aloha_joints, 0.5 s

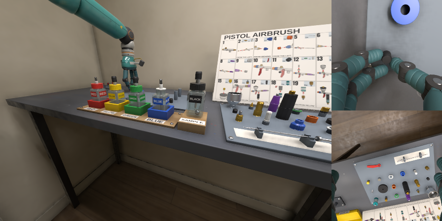R joints 147 71 -74 120 129 -98 -5, 353 -119 259, 0 0 -100, 0 100 0, 126, tips 0 -75 146, 12 74 147, -12 74 147. L joints 122 86 -113 60 -63 76 -169, 563 547 36, -1 0 -100, -96 -29 1, 4, tips 0 12 145, 12 -13 147, -12 -5 146. Torso joints 360. Base. Head 34 20. Camera 169 53 122, 77 53 -35, 56 -83 0
[2.131, 1.493, -1.978, 1.053, -1.101, 1.322, -2.951, 0.04, 0.000, 0.012, 0.145, 0.012, -0.013, 0.147, -0.012, -0.005, 0.146, 2.563, 1.233, -1.293, 2.093, 2.248, -1.706, -0.080, 1.00, 0.000, -0.075, 0.146, 0.012, 0.074, 0.147, -0.012, 0.074, 0.147, 0.360, 0.000, 0.000, 0.000, 0.599, 0.353]

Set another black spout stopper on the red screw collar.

[2.367, 1.838, -1.954, 1.629, -1.298, 1.450, -1.919, 0.00, 0.000, 0.008, 0.143, 0.012, -0.009, 0.145, -0.012, -0.002, 0.145, 2.563, 1.233, -1.293, 2.093, 2.248, -1.706, -0.080, 1.00, 0.000, -0.075, 0.146, 0.012, 0.074, 0.147, -0.012, 0.074, 0.147, 0.360, 0.000, 0.000, 0.000, 0.599, 0.353]
